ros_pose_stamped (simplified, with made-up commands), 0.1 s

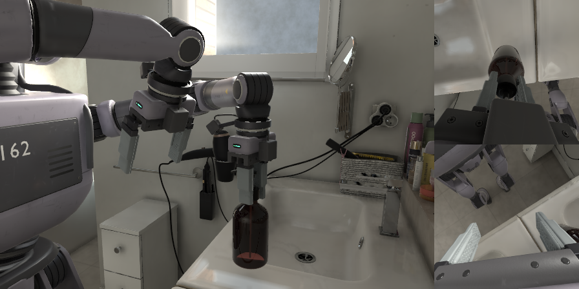R 384 33 1120, -35 15 -92, 39 92 0, 94. L 536 156 1033, 2 2 -100, -35 -94 -2, 32. Camera 699 -454 1258, -36 91 -19, 93 37 1
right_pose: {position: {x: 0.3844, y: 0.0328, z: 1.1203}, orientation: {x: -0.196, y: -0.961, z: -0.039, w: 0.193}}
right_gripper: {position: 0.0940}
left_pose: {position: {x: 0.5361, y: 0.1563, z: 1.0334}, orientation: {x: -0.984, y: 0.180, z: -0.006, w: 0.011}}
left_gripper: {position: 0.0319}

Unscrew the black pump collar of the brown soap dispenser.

right_pose: {position: {x: 0.4055, y: 0.0510, z: 1.0729}, orientation: {x: -0.302, y: -0.902, z: -0.099, w: 0.291}}
left_pose: {position: {x: 0.5212, y: 0.1697, z: 1.0354}, orientation: {x: -0.979, y: 0.206, z: -0.003, w: 0.008}}
left_gripper: {position: 0.0000}
